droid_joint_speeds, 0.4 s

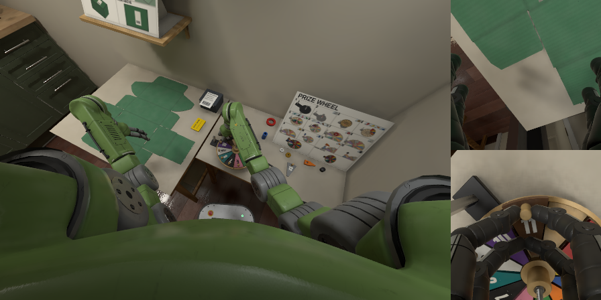R joints -26 4 38 58 144 113 -131, 523 26 60, 12 9 -99, 51 -86 -2, 7, tips 18 -11 147, 18 12 147, -18 5 144, -18 -7 144. L joints 42 -12 69 52 125 141 -147, 399 485 146, 0 0 -100, 64 -77 0, 126, tips 18 74 147, 18 -74 147, -18 -74 147, -18 74 147. Torso joints 729. Base. Camera 94 6 794, 43 3 -90, 8 -100 0

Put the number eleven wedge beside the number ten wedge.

[-0.01, 0.00, 0.01, -0.04, -0.06, 0.06, -0.03, 1.00, 0.000, 0.000, 0.000, 0.000, 0.000, 0.000, 0.000, 0.000, 0.000, 0.000, 0.000, 0.000, 0.00, 0.00, 0.00, 0.00, 0.00, 0.00, 0.00, 0.00, 0.000, 0.000, 0.000, 0.000, 0.000, 0.000, 0.000, 0.000, 0.000, 0.000, 0.000, 0.000, 0.000, 0.000, 0.000, 0.000]
